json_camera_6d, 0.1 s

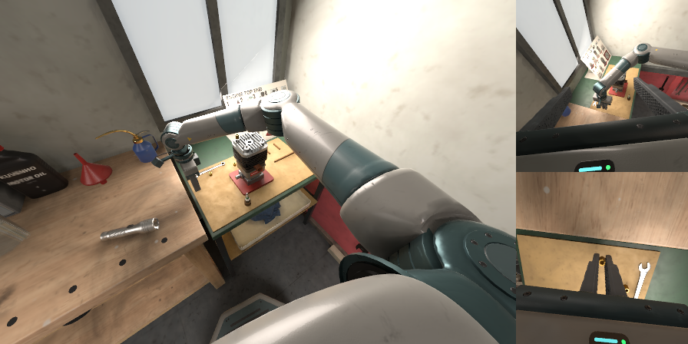R -263 62 735, 0 68 73, -53 -62 57, 12. L -362 -174 150, 45 -17 88, 85 40 -36, 128. Base. Head -24 47. Camera 643, 0 -68 -73
{"right": {"position": [-0.263, 0.062, 0.735], "rotation": [-0.845, 0.389, -0.367, -0.535, -0.619, 0.575], "gripper": 0.012}, "left": {"position": [-0.362, -0.174, 0.150], "rotation": [0.287, -0.902, -0.322, 0.845, 0.396, -0.358], "gripper": 0.128}, "base": [0.000, 0.000, 0.000], "head": [-0.427, 0.817]}

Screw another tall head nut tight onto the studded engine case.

{"right": {"position": [-0.232, 0.016, 0.699], "rotation": [-0.646, 0.558, -0.521, -0.763, -0.474, 0.439], "gripper": 0.006}, "left": {"position": [-0.362, -0.174, 0.150], "rotation": [0.289, -0.902, -0.322, 0.845, 0.398, -0.356], "gripper": 0.128}, "base": [0.000, 0.000, 0.000], "head": [-0.427, 0.816]}
